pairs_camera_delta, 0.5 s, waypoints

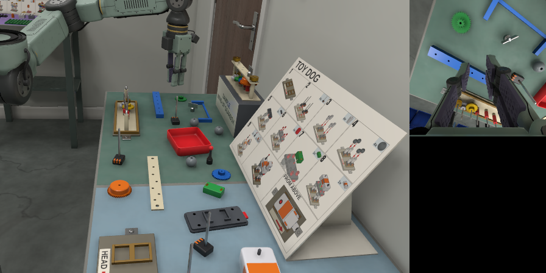R -100 -190 1200, -11 89 45, 66 40 -63, 26. Base. Camera 497, 10 -88 -46

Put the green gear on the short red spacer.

position x=+22 y=+13 z=+86 rotation rx=-1.0 ry=+16.0 rz=+7.7 | base forward=+0 left=+0 turn_left=+0.0
